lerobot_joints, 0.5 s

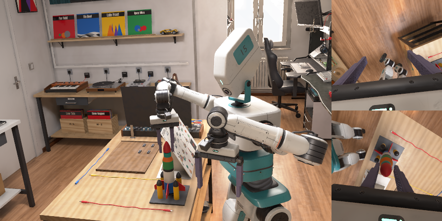R joints 117 20 -94 93 -64 95 -6, 421 -53 251, -1 -1 -100, 98 -20 0, 45. L joints 149 72 -123 105 -67 109 -103, 365 393 283, 0 0 -100, 70 -71 0, 128. Torso joints 381. Base. Camera 780 1282 890, -25 -92 -31, -96 29 -7
{"right_j1.pos": 116.9, "right_j2.pos": 20.5, "right_j3.pos": -93.9, "right_j4.pos": 93.0, "right_j5.pos": -64.3, "right_j6.pos": 94.7, "right_j7.pos": -5.7, "right_grip.pos": 35, "left_j1.pos": 149.0, "left_j2.pos": 71.5, "left_j3.pos": -122.5, "left_j4.pos": 105.4, "left_j5.pos": -66.7, "left_j6.pos": 108.7, "left_j7.pos": -102.9, "left_grip.pos": 100, "t1.pos": 380.9, "forward.pos": 0.0, "left.pos": 0.0, "turn_left.pos": 0.0}

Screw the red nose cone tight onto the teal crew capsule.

{"right_j1.pos": 111.7, "right_j2.pos": 20.6, "right_j3.pos": -87.3, "right_j4.pos": 93.0, "right_j5.pos": -68.7, "right_j6.pos": 99.3, "right_j7.pos": -64.4, "right_grip.pos": 35, "left_j1.pos": 149.0, "left_j2.pos": 71.5, "left_j3.pos": -122.5, "left_j4.pos": 105.4, "left_j5.pos": -66.7, "left_j6.pos": 108.7, "left_j7.pos": -102.9, "left_grip.pos": 100, "t1.pos": 380.8, "forward.pos": 0.0, "left.pos": 0.0, "turn_left.pos": 0.0}
